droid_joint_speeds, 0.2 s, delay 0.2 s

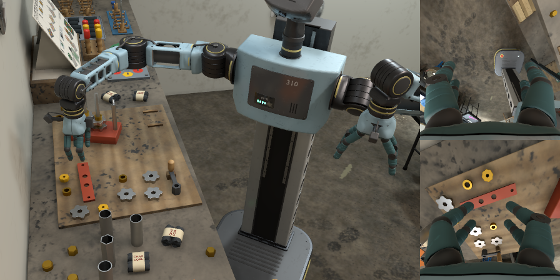R joints 80 80 -78 82 -92 92 -22, 448 -525 140, -1 0 -100, -92 -39 0, 53, tips 18 -35 131, 19 34 131, -19 34 131, -19 -35 131. L joints 139 66 -104 109 -61 112 -44, 377 293 364, 0 0 -100, 0 -100 0, 112, tips 19 66 131, 19 -66 131, -19 -66 131, -19 66 131. Torso joints 641. Base. Camera 1368 267 1051, -75 -29 -59, -40 91 6

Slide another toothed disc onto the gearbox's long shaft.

[-0.08, -0.81, -0.05, -0.83, -0.06, -0.16, -0.05, 0.52, 0.000, 0.000, 0.000, 0.000, 0.000, 0.000, 0.000, 0.000, 0.000, 0.000, 0.000, 0.000, 0.00, 0.00, 0.00, 0.01, 0.00, 0.00, 0.00, 0.00, 0.000, 0.000, 0.000, 0.000, 0.000, 0.000, 0.000, 0.000, 0.000, 0.000, 0.000, 0.000, 0.000, 0.000, 0.000, 0.00]
